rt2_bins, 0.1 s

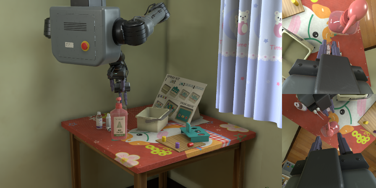R 284 12 305, 24 9 -97, 35 -94 0, 50. L 375 32 194, -29 -30 -91, -61 79 -7, 17. Base. Camera -1533 -1182 815, 84 48 -24, 50 -87 0

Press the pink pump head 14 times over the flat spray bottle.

0 128 128 128 128 128 128 119 127 128 132 130 128 114 255 128 128 128
